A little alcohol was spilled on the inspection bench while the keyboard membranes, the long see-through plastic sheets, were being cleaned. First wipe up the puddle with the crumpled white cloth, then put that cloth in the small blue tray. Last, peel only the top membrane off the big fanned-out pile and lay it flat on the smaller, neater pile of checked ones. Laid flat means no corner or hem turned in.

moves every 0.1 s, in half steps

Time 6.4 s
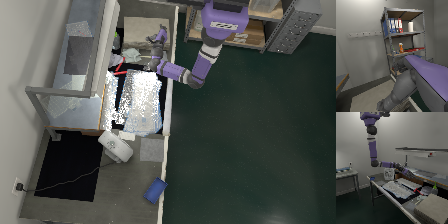C562 R521864580459554573570467563093t515490622i521603619m504605623r487605619l472601598e579839476

hold
Rm500499500
Ri498500500m500485501r500493502l500498501
Ri496500500m500461494r500464501l501481507
Ri495500500m501442477r501442485l504457503
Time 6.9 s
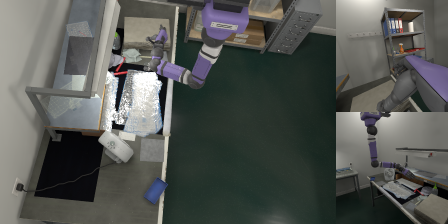C562 R521864580459554573570467563086t515490622i519603619m504579622r487584623l472591603e579839476

Rm502448466r503438464l509439482
Rm502469470r504460461l509451468
Ri499500500r503483471
Rm501497493r501496487l503492483
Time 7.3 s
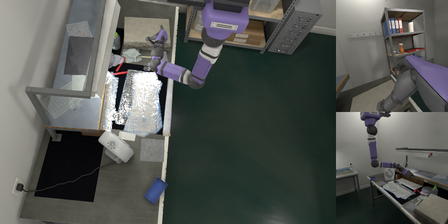C562 R521864580459554573570467563065t515490622i516603619m506537589r491532582l480534575e579839476

Rt500501500i500499500l502498494
R495502504497498500500t500509500i499492502r500500497l502499497
R488506509496492502500t500512500i499490503
R478512516492486504500t500511500l501500499
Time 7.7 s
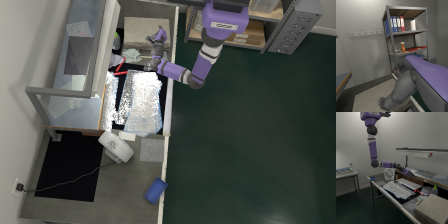C562 R519865581456556570568469567051t515499622i515595621m506536587r491532578l482532571e579839476

R470520520486482505500t500510500i500494502
R460520520482476504500t500505500
R460522517479472504500t500503500i500496501
R463522510479470502500t500502500i500496501
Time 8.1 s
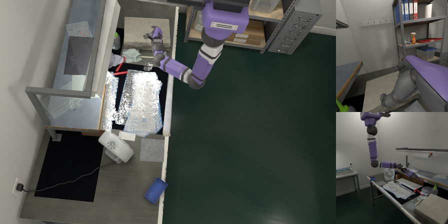C562 R510870584443563553555481581042t515506622i515590622m506536587r491532578l482532571e579839476

R466522505480468500500t499500500i500499500
R472520497480466500500t500509500i500489501m500499498r500499498l501500499
R479518492480468497500t500501500i500499500m499500500r500499500l501500500
R485518486481470496500t501510500i501488501m500499499r500499498l501500499
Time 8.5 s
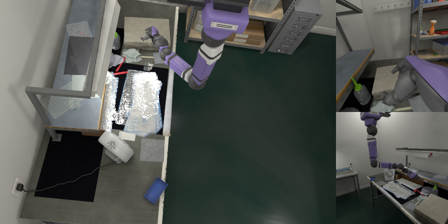C562 R504875582435570529534493594034t515510622i515584623m506536586r491531578l482532570e580839475

R489514484484472495500t500497500i500504500m500500501r500500501l500500501
R498512483489478494500
R501508486494486495500
R502506491495492496500
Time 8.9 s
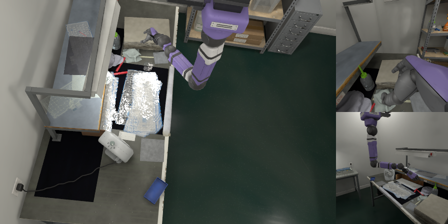C562 R504877579434574514520499598038t515508622i515587623m506536587r491531578l481532571e580839474

hold
hold
hold
hold
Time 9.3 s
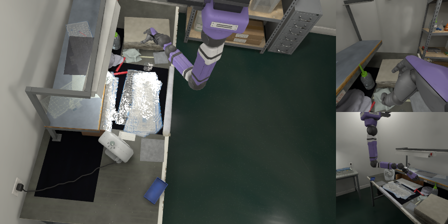C562 R504877579435575513519500598038t515508622i515587623m506536587r491531578l481532571e580839474

R500506500e500508500
R500518500e500520500
R501532498e500532500
R500542500e500538500
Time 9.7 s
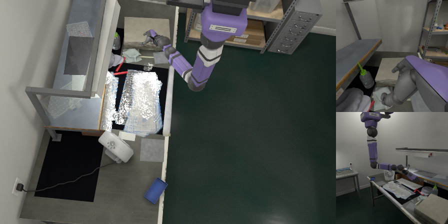C562 R504882579435575513519500598038t515508622i515587623m506536587r491531578l481532571e580842474

R500552500e500540500
R500548500e500540500
R500542500e500540500
R500538500e500540500
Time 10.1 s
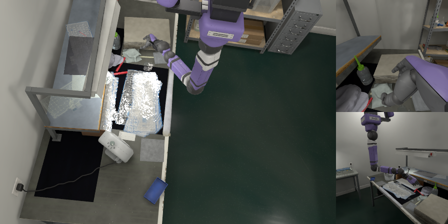C562 R504893579435574513519500598038t515508622i515587623m506536587r491531578l481532571e580851474

R500540500e500540500
R500538500e500540500
R500538500e500540500
R500540500e500540500
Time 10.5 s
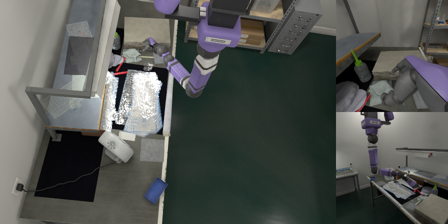C562 R504901579435574513519500598038t515508622i515587623m506536587r491531578l481532571e580860474

R500540500e500540500
R500538500e500540500
R500538500e500540500
R500538500e500540500
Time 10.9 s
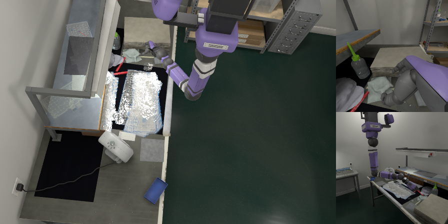C562 R504910579435574513519500598038t515508622i515587623m506536587r491531578l481532571e580869474

R500540500e500540500
R500538500e500540500
R500530500e500540500
R500518500e500530500
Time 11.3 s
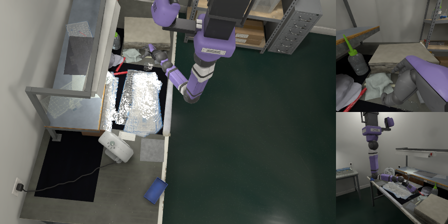C562 R504917579435574513519500598038t515508622i515587623m506536587r491531578l481532571e580877474

hold
hold
hold
hold
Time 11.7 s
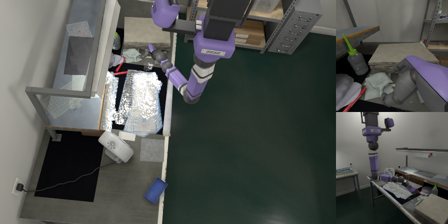C562 R504917579435575513519500598038t515508622i515587623m506536587r491531578l481532571e580879474

hold
R492510507
R482522514
R470534523499502502500
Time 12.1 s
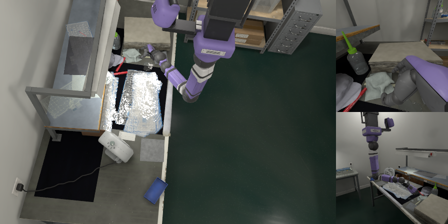C562 R501920581434574513520500598038t515508622i515587623m506536587r491531578l481532571e579879476

R466542529499504502500
R464544528500504500500
R466542525
R474536518
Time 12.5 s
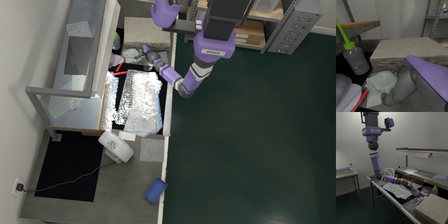C562 R494930586434574514522500598038t515508622i515587623m506536587r491531578l481532571e572878484

R482528514500502500500
R486524509
R485522506
R485522506
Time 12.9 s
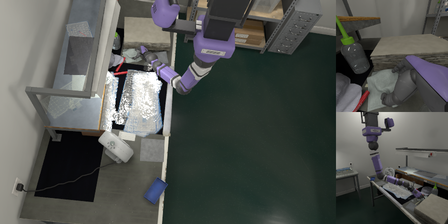C562 R490935588434574515522500597038t515508622i515587623m506536587r491531578l481532571e568877489

R486522505
R488522506
R489520504
R493512502
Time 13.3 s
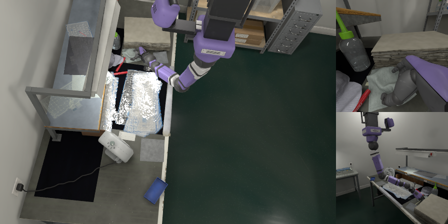C562 R487939590434574515522500597038t515508622i515587623m506536587r491531578l481532571e565877492

R497504500
hold
hold
Rt500505500i500495501
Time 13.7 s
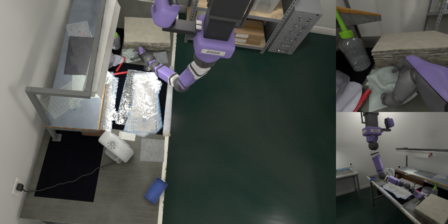C562 R487939590434574515522500597038t515508622i515587623m506536587r491531578l481532571e565876492

Rt500513500i500487501
Ri500487500
Rt500507500
Ri500495500
